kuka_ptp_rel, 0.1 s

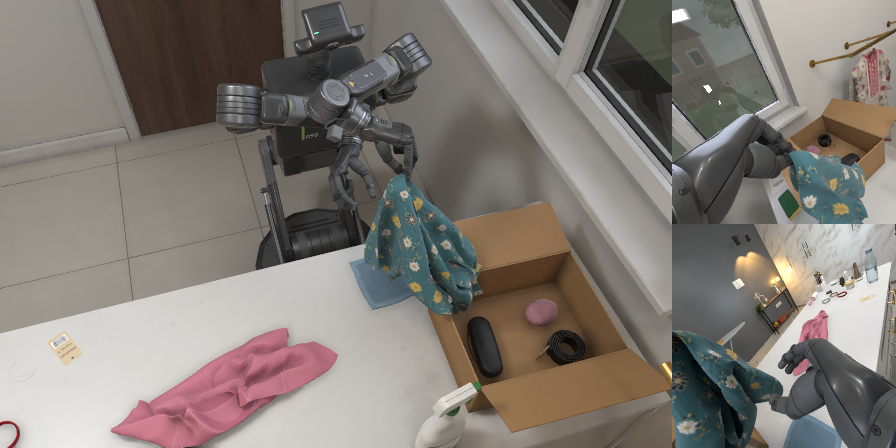R joints 142 8 -105 121 -111 106 21, 459 -17 292, 88 28 -39, 30 -95 0, 40, tips 15 20 124, 23 75 125, 6 74 125, -10 40 66, -22 39 60. L joints 148 -9 -112 53 84 -115 110, 534 49 439, 40 24 -88, -29 -88 -37, 0, tips 15 -43 124, 26 -51 126, 6 -43 123, -10 -43 56, -22 -42 51. Torso joints 229. Camera 1321 -344 1401, -58 18 -80, 29 96 0

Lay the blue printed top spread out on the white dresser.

R: PTP_REL {A1 -0.73, A2 0.68, A3 -1.39, A4 -1.42, A5 -2.39, A6 -2.21, A7 -1.35}
R: GRIP(35.3)
R: SET_thumb({thumb_x 0.0, thumb_y 3.9, thumb_z -0.2})
R: SET_index({index_x 0.0, index_y -1.3, index_z -0.3})
R: SET_middle({middle_x 0.0, middle_y -1.3, middle_z -0.2})
L: PTP_REL {A1 -0.17, A2 0.06, A3 -0.02, A4 0.23, A5 0.02, A6 0.05, A7 0.23}
SET_torso({t1 1.2})
